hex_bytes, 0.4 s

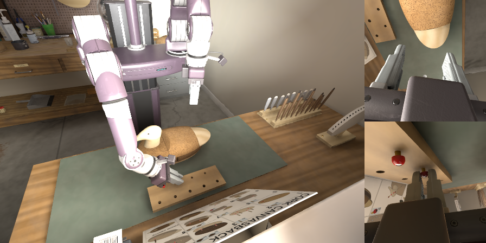R 9 596 344, 69 72 9, -12 0 99, 11. L 54 334 534, 0 100 0, 1 0 100, 59. Base. Camera 644, 3 65 76, 100 -4 0

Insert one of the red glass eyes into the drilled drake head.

7548127457E67F5840FFF8008008008008008005E5800800800
